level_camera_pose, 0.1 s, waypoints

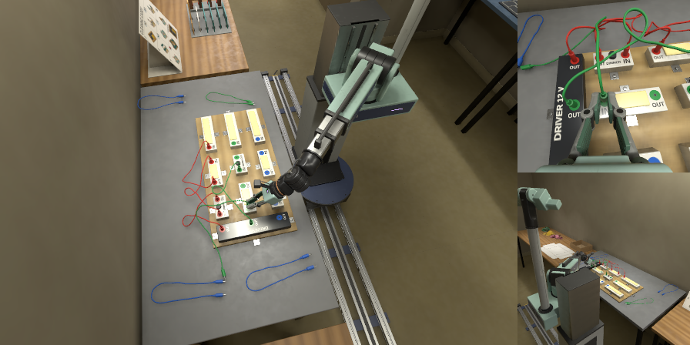R -28 1010 469, -73 68 -9, -13 0 99, 12. Base. Camera 1096, 0 86 52, 100 0 0
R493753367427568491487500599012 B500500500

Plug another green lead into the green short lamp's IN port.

R493754367427568491487500599000
